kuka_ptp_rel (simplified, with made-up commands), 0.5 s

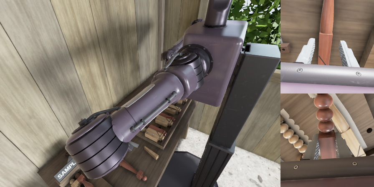R joints 89 63 -124 126 -61 -21 -3, 310 -246 913, 1 -1 -100, -49 -87 0, 29. L joints 70 81 -110 113 -53 -18 117, 308 365 867, 0 1 -100, 0 100 1, 47. Torso joints 846. Base. Camera -32 596 1546, 48 -65 -59, -83 -56 -6

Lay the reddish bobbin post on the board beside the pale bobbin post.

R: PTP_REL {A1 -9.10, A2 -9.97, A3 0.28, A4 1.11, A5 2.84, A6 -8.88, A7 -17.18}
R: GRIP(0.0)
L: PTP_REL {A1 -0.01, A2 0.04, A3 -0.03, A4 0.09, A5 0.04, A6 -0.08, A7 0.03}
